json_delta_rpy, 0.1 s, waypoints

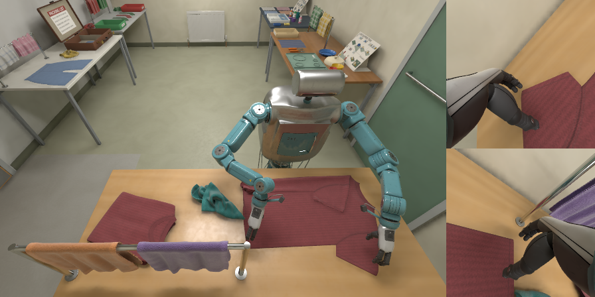R 616 -294 879, 0 0 -100, 89 -45 0, 79, tips 15 -1 124, 21 94 125, 4 94 125. L 707 198 871, 0 0 -100, -99 15 0, 80, tips 15 1 125, 22 -94 126, 4 -94 125. Base. Camera 993 -434 1793, -70 0 -72, 1 100 -1

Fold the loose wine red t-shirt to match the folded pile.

{"right": {"position": {"x": 5.4, "y": 3.7, "z": -12.1}, "rotation": {"roll": -0.1, "pitch": 0.0, "yaw": -5.3}, "grip": 0.77, "thumb": {"thumb_x": 0.0, "thumb_y": 2.7, "thumb_z": 0.0}, "index": {"index_x": 0.0, "index_y": -2.5, "index_z": 0.0}, "middle": {"middle_x": 0.1, "middle_y": -0.7, "middle_z": 0.0}}, "left": {"position": {"x": 5.6, "y": -1.4, "z": -9.6}, "rotation": {"roll": 0.0, "pitch": 0.0, "yaw": 4.5}, "grip": 0.82, "thumb": {"thumb_x": 0.0, "thumb_y": -2.0, "thumb_z": 0.0}, "index": {"index_x": -0.1, "index_y": 0.7, "index_z": -0.1}, "middle": {"middle_x": 0.1, "middle_y": 0.6, "middle_z": 0.0}}, "base": {"forward": 0.3, "left": 0.0, "turn_left": 0.0}}
